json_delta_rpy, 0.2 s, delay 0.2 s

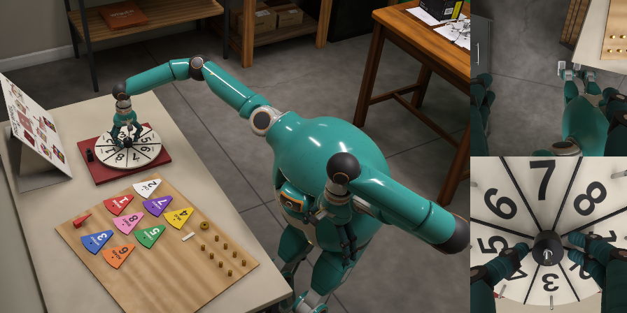R 361 -703 64, 1 -1 -100, 98 -18 2, 46, tips 0 -33 145, 12 31 147, -12 31 146. L 330 291 411, 0 0 -100, 0 -100 0, 126, tips 0 75 145, 12 -74 147, -12 -74 147. Base. Camera 1051 797 1426, -48 -58 -67, -79 62 3

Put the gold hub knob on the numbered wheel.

{"right": {"position": {"x": 0.4, "y": 20.7, "z": 22.2}, "rotation": {"roll": 0.0, "pitch": -0.1, "yaw": 2.0}, "grip": 0.27, "thumb": {"thumb_x": 0.0, "thumb_y": 2.9, "thumb_z": -1.1}, "index": {"index_x": 0.0, "index_y": -3.0, "index_z": -0.1}, "middle": {"middle_x": 0.0, "middle_y": -2.0, "middle_z": -0.1}}}
